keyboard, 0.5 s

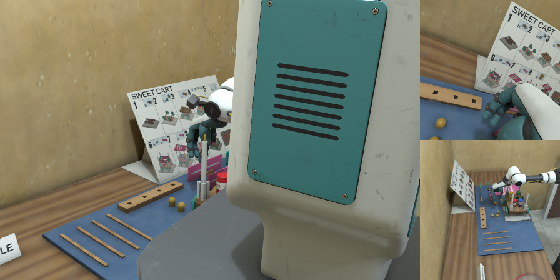R -16 458 1132, -11 99 -6, -49 0 87, 24, tips 15 28 125, 24 67 125, 7 66 125, -10 40 66, -22 39 60. Base. Camera 617, 1 34 94, 100 -3 0

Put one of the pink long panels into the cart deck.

B -10 -26 1.4
